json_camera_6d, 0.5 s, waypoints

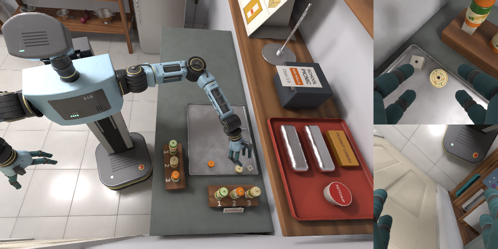R -568 170 716, -8 48 87, 71 -58 39, 112, tips 19 -66 131, 19 66 131, -19 66 131, -19 -66 131. L 280 173 975, 35 82 46, -76 53 -37, 51, tips 19 34 131, 19 -34 131, -19 -34 131, -19 34 131. Base. Camera 1027, 8 -48 -87
{"right": {"position": [-0.568, 0.170, 0.716], "rotation": [-0.695, -0.656, 0.294, 0.714, -0.582, 0.390], "gripper": 0.112, "thumb": [0.019, -0.066, 0.131], "index": [0.019, 0.066, 0.131], "middle": [-0.019, 0.066, 0.131], "ring": [-0.019, -0.066, 0.131]}, "left": {"position": [0.280, 0.173, 0.975], "rotation": [0.552, 0.221, -0.804, -0.758, 0.535, -0.373], "gripper": 0.051, "thumb": [0.019, 0.034, 0.131], "index": [0.019, -0.034, 0.131], "middle": [-0.019, -0.034, 0.131], "ring": [-0.019, 0.034, 0.131]}, "base": [0.000, 0.000, 0.000]}

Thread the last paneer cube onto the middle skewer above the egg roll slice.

{"right": {"position": [-0.568, 0.170, 0.716], "rotation": [-0.695, -0.656, 0.295, 0.715, -0.584, 0.385], "gripper": 0.112, "thumb": [0.019, -0.066, 0.131], "index": [0.019, 0.066, 0.131], "middle": [-0.019, 0.066, 0.131], "ring": [-0.019, -0.066, 0.131]}, "left": {"position": [0.353, 0.229, 1.017], "rotation": [0.545, 0.220, -0.809, -0.761, 0.535, -0.367], "gripper": 0.051, "thumb": [0.019, 0.034, 0.131], "index": [0.019, -0.034, 0.131], "middle": [-0.019, -0.034, 0.131], "ring": [-0.019, 0.035, 0.131]}, "base": [0.000, 0.000, -0.001]}
